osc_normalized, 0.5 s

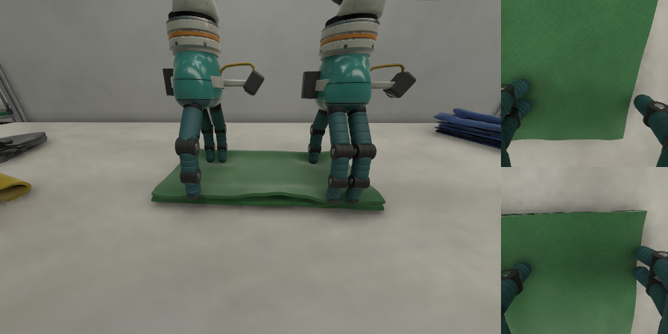R 430 -113 826, -6 -1 -100, -100 4 6, 107, tips 0 -65 145, 12 59 147, -12 59 147. L 434 67 829, -6 0 -100, -100 4 6, 107, tips 0 61 145, 12 -63 147, -12 -64 147. Base. Head 0 25. Camera 188 0 945, 91 0 -42, 0 -100 0

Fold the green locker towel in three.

[-0.007, -0.014, 0.134, 0.000, -0.018, -0.079, -0.62, 0.000, 0.012, 0.002, 0.000, 0.000, 0.000, 0.000, 0.000, 0.000, -0.009, 0.008, 0.120, -0.015, -0.011, 0.001, -0.60, 0.000, -0.016, 0.000, 0.000, 0.016, 0.000, 0.000, 0.021, -0.004, 0.000, 0.000, 0.000, 0.000, 0.000]
